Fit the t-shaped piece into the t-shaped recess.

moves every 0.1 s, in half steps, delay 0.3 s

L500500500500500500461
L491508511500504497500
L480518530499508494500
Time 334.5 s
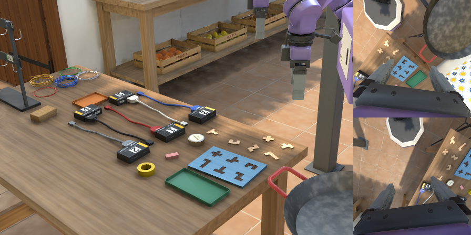C527 R565629661500600500483500401094e620580725 L573634547500600500483500401094e629569609

L463534552499514489500
L451544571497518485500
L442554582495520484500e466514514
L440558585495522484500e465514513
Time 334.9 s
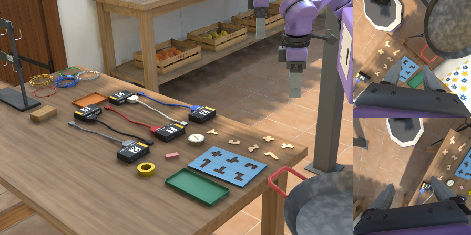C527 R565629661500600500483500401094e620580725 L571636550502600500480500402055e628569610

L440560585495522484500e464512500
L440558582495524484500e458514496
L440560582495524484500e455514486
L440560582494522485500e449516481
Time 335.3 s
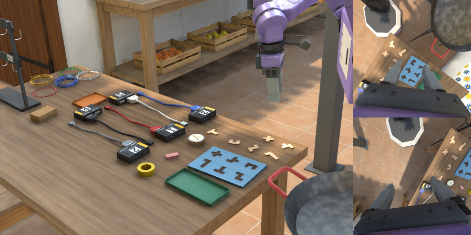C527 R565629662500600500483500401094e620580725 L561646564512599495468500405055e622571613

L440564582492522484500e442522483
L441564581491522486500e437530484
L442566579491524486500e431540495
L440566578491522486500e428548495
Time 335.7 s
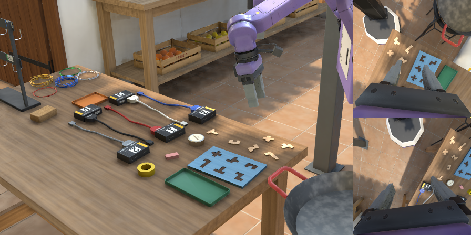C527 R565629661500600500483500401094e620580725 L550657579522597489455500411055e614574612

L442570576491524486500e424562510
L443572575490522487500e427572517
L445578572490524487500e429582517
L448580568489522489500e431590518
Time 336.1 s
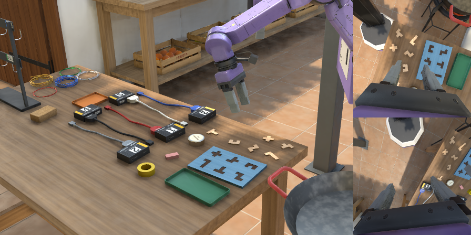C527 R565629661500600500483500401094e620580725 L541667592528594481444500417055e601581610

L455578559490520490500
L465568546490518493500
L478546529494512495500
L490524513
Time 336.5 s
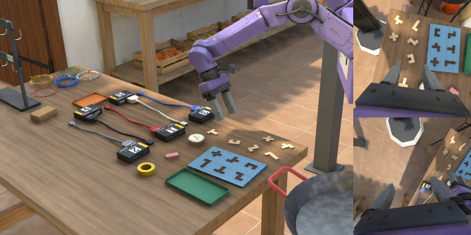C527 R565629661500600500483500401094e620580725 L530682606534589469432500427055e588595612

hold
hold
hold
L498502503500502500489
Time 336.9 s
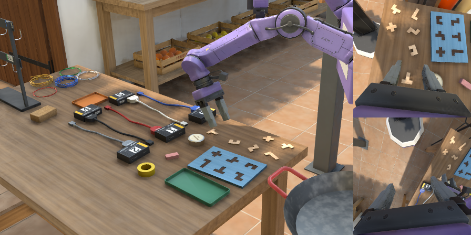C527 R565629662500600500483500401094e620580725 L526690611534587464427500431055e582607616

L488518516
L479538531
L477550533500502500500
L483552525
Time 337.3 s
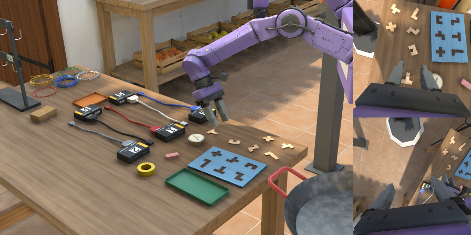C527 R565629661500600500483500401094e620580725 L526690611534587464427500432044e582607616

L491540511
L496526505
L499512502
hold
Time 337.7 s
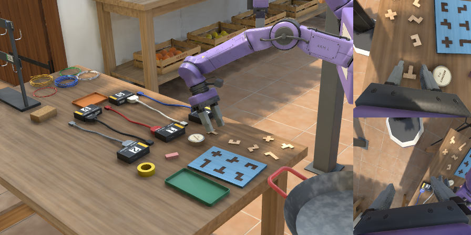C527 R565629662500600500483500401094e620580725 L522698616534586463426500433044e579616617

hold
hold
hold
L501498498500500500463
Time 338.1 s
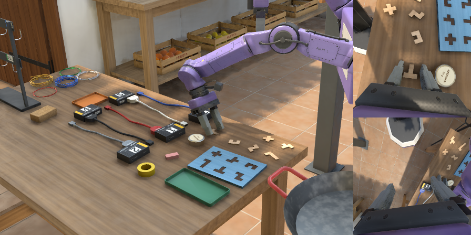C527 R565629661500600500483500401094e620580725 L522701617534587463426500433044e578619617

hold
L500500500
hold
hold
hold
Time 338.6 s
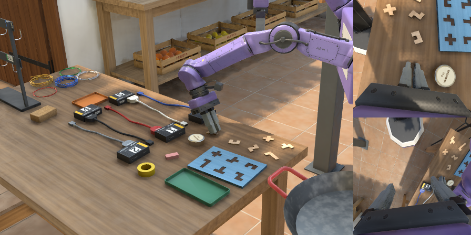C527 R565629661500600500483500401094e620580725 L522701616534587463426500433011e578619617

L500494500
L500486500
L500468500
L500450500
L500450500
L503466500
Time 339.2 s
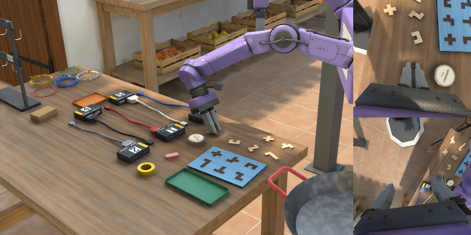C527 R565629661500600500483500401094e620580725 L522700617534587463426500433011e578619617

hold
L500498500
hold
hold
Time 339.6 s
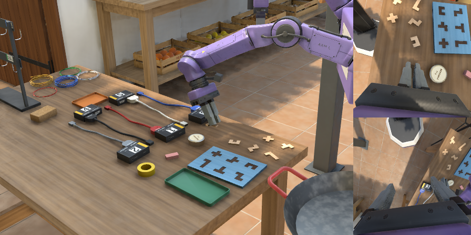C527 R565629661500600500483500401094e620580725 L522692617533587463426500433011e579614617

hold
L501496488498490499500
L504492475498480499500
L503488460500468497500
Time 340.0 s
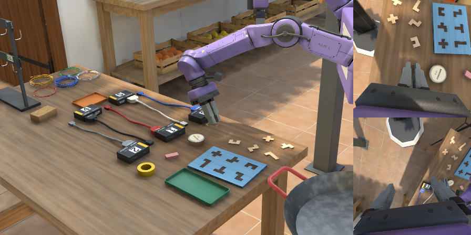C527 R565629661500600500483500401094e620580725 L522692617534587463426500433011e579614617

L505486451500460497500
L506486446499456494500
L507488445499454494500
L504490445499454494500
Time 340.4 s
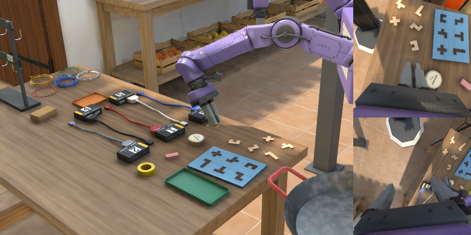C527 R565629662500600500483500401094e620580725 L522691612539586467436500424011e578614614

L504492445499454494500
L504492445499454494500
L504494445501454496500
L504494445501454496500
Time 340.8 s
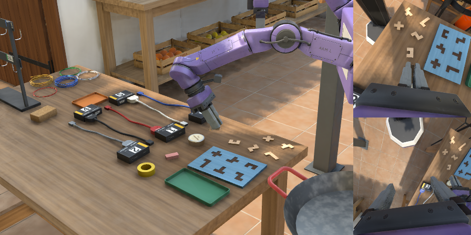C527 R565629661500600500483500401094e620580725 L523688602549585480460502408011e576615606

L503496447501456496500
L503496447501456496500
L503498447501456496500
L501498446502454497500
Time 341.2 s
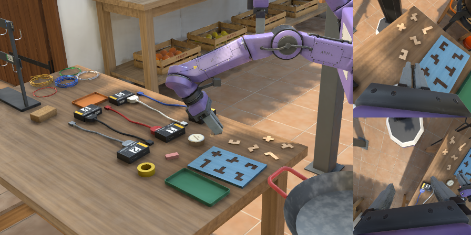C527 R565629661500600500483500401094e620580725 L524687593555583495487503401011e574616597

L501500446502454497500
L500502447502454497500
L500504447502456497500
L500506447502456497500
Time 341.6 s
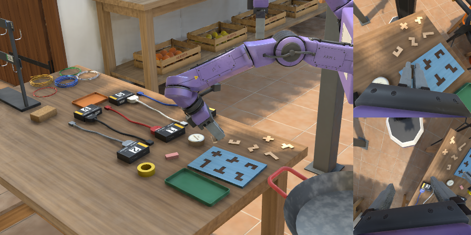C527 R565629661500600500483500401094e620580725 L524687583556582511515503401011e573618587

L500508447502454497500
L497510448502454497500
L496514449504454498500
L496520449504456498500
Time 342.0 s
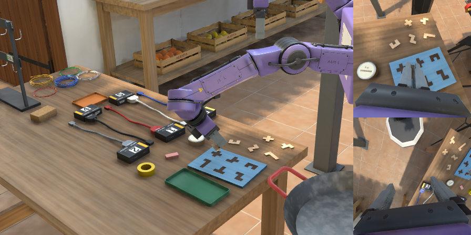C527 R565629661500600500483500401094e620580725 L524688573553580528542504409011e574620577

L497526455504456498500
L497526465503462500500
L497526475503470500500
L497516488502482501500
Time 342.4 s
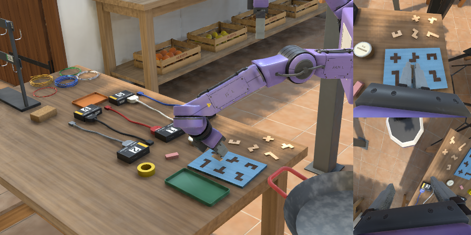C527 R565629661500600500483500401094e620580725 L524691564544579544566505425011e575623568

L499508494
L500500500500498500500
hold
hold
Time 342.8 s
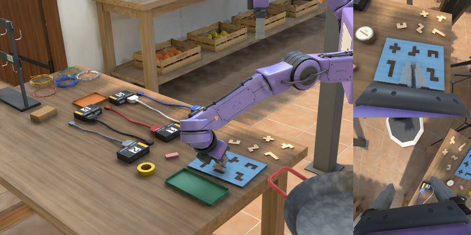C527 R565629661500600500483500401094e620580725 L523695560536578552578506437011e577626563

hold
L500508503
L502516504
L502518504
L502514501
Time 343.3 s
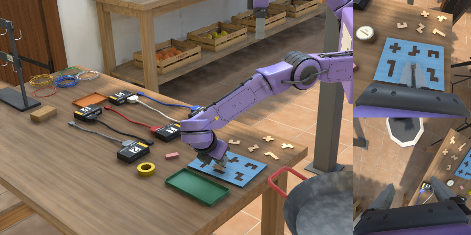C527 R565629661500600500483500401094e620580725 L523695560536578552578506438011e577625563

L500508500
L500506500
L501502498
hold
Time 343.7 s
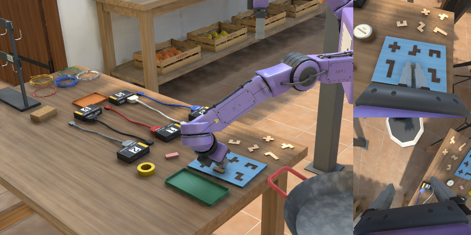C527 R565629661500600500483500401094e620580725 L524697560536577552578506438011e577627563

L502502497497500498500
L500502497493500492500
L498504496490502493500
L497504498490502497500
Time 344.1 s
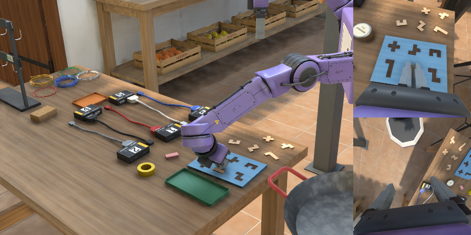C527 R565629661500600500483500401094e620580725 L524698560536578552578506438011e577627563

L497504500489500504500
L500504503488500509500e496456525
L500504503487500510500
L502502501487500510500
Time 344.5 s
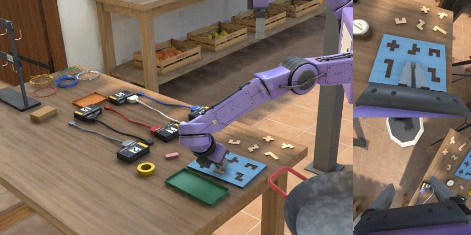C527 R565629661500600500483500401094e620580725 L523699560539579548578500437011e576629564

hold
L501502498495500504500
L500502500
hold
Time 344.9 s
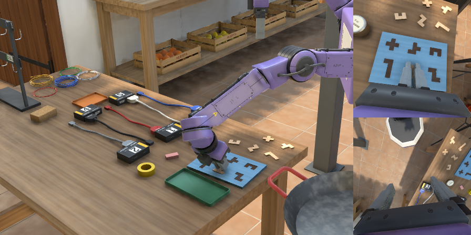C527 R565629661500600500483500401094e620580725 L523699560534584542578500437011e576621568

hold
L500500500500500500510
L500500500500500500508
L500498500
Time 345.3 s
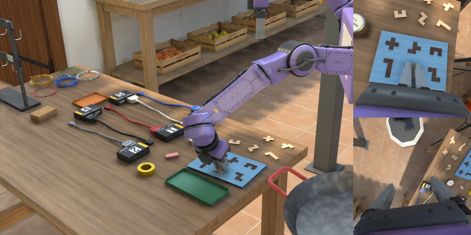C527 R565629661500600500483500401094e620580725 L524699560533585540578500437011e576619569

L500488500
L500472500500500500516
L501442496
L502414491500500500526
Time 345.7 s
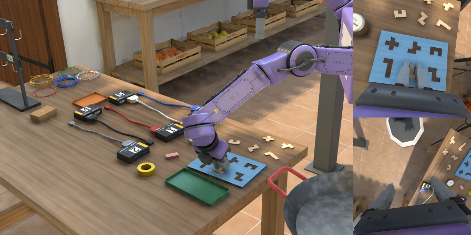C527 R565629661500600500483500401094e620580725 L524699560533585540578500437019e576619569

L501396486
L503396482
L503428487
L502464494
